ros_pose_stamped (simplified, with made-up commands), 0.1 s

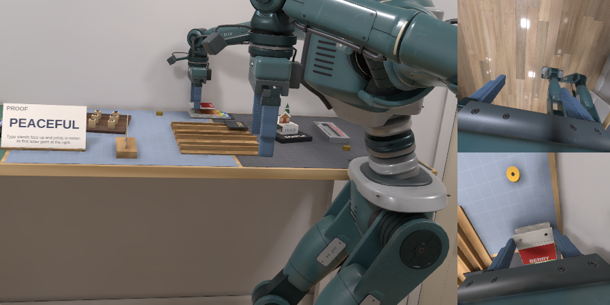R 376 -685 865, -1 0 -100, 14 -99 0, 75. L 276 366 1044, 0 0 -100, 0 -100 0, 110. Base. Camera 379 1194 1264, -6 -96 -29, -100 4 8
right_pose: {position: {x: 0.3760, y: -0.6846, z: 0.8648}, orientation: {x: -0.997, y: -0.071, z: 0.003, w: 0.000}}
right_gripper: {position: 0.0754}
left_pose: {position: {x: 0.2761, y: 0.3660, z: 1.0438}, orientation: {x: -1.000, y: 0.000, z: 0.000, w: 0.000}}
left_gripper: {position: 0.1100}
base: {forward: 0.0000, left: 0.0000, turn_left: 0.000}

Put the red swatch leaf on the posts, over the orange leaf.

right_pose: {position: {x: 0.3773, y: -0.6841, z: 0.8628}, orientation: {x: -0.997, y: -0.071, z: 0.002, w: 0.000}}
right_gripper: {position: 0.0676}
base: {forward: 0.0000, left: 0.0001, turn_left: 0.000}
